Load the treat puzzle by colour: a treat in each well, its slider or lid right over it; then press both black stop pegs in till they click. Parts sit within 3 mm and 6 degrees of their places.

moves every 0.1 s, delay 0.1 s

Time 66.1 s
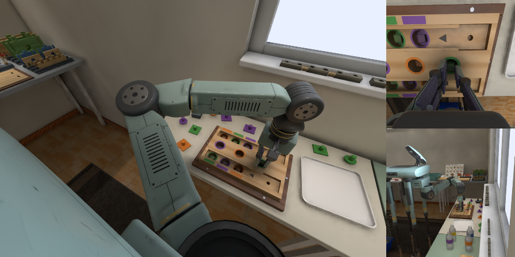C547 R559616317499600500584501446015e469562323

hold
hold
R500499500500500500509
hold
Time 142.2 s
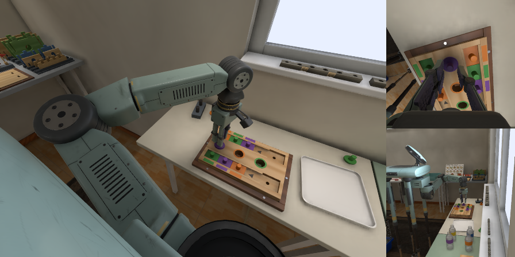C547 R526609339500600500573500568027e443555302

R499494544
R499500550
R499500551
R500500551
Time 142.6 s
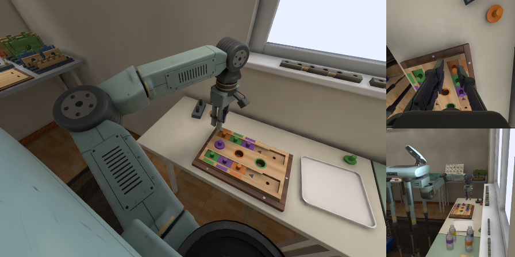C547 R526604356500600499574500568027e450555308

R500501551
R499502550
R499505549
R500515544
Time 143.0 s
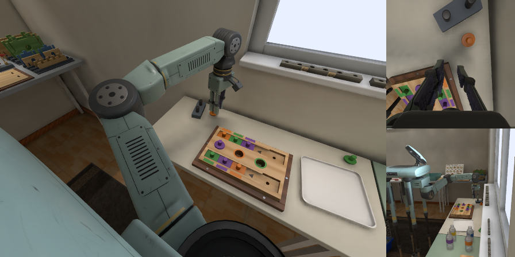C547 R526604378500600499574501568027e461557317

R500526535
R499528520
R499523508
R500514502
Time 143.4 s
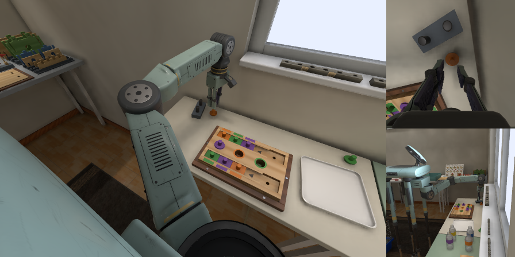C547 R526613392500600499574501568027e469562323

hold
R500501500
hold
R500501500
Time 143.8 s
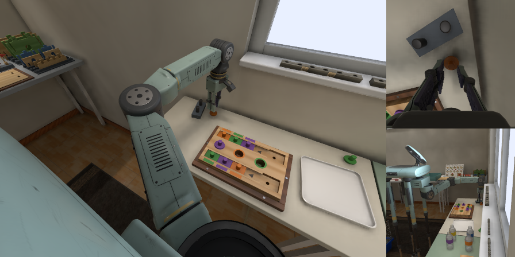C547 R526616393500600500574500568027e469564323

R501505501
R501511501
R501513501
R500511501
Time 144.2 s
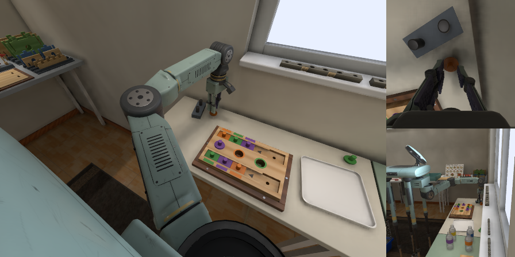C547 R526619393500600500574500568027e469565324

R499508500
R500505500500500500480
R500503500
hold
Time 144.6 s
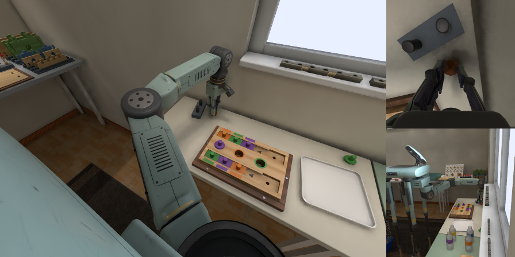C547 R526622393500600500574500568025e469567324

hold
R500500500
hold
hold
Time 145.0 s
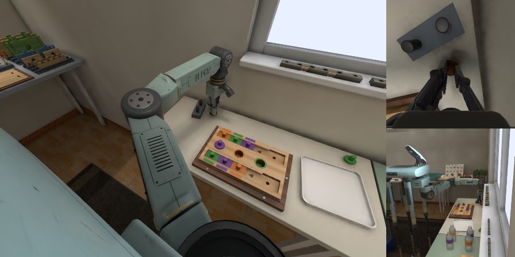C547 R526623393500600500574500568014e469567324

R500494500
R500486499
R502473494
R503465486
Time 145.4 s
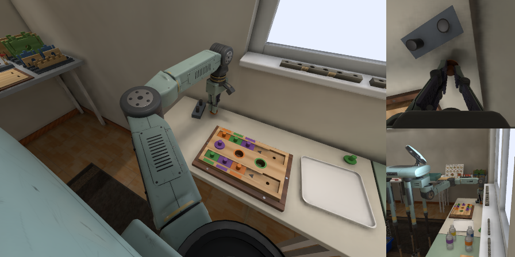C547 R526619393500600500574500568013e469565324

R508468471
R511479457
R513491450
R514497448
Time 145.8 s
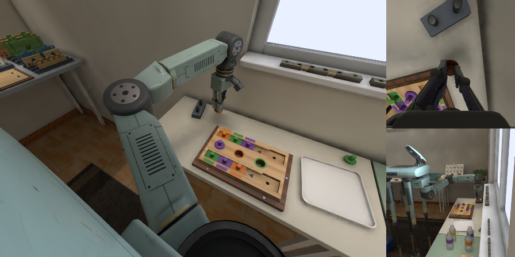C547 R530607379500600501574499568013e464558320

R514500447
R514501448
R514501447
R514500447
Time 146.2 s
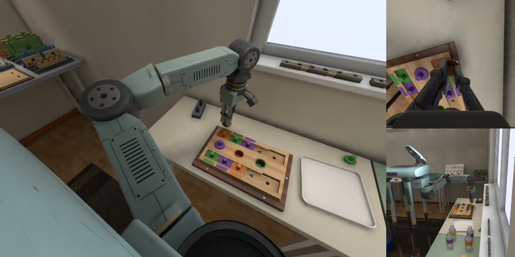C547 R535607356500600501574499568013e457556314

R514500447
R514501449
R511507457
R508512470
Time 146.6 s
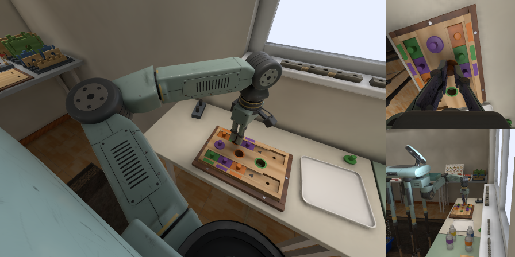C547 R541607334500600501574499568013e454553311

R505513486
R502511495
R501507499
hold
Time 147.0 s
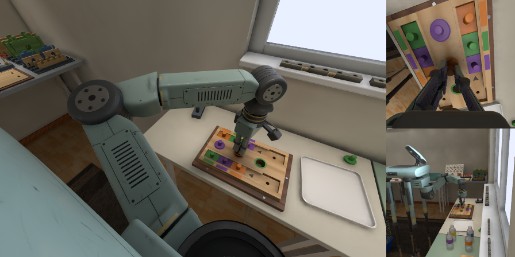C547 R542612328500600500574500568013e453554311

hold
hold
R499503501
R499506501
R500507500
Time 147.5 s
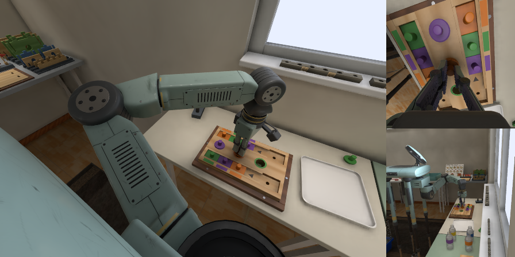C547 R542613328500600500574500568013e453555311

R500506500
R500505500
hold
hold
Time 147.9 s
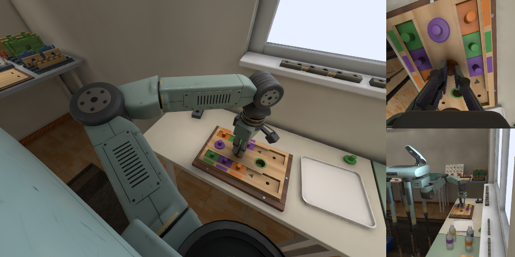C547 R542615328500600500574500568013e453556311

R500501500500500500510
hold
hold
hold
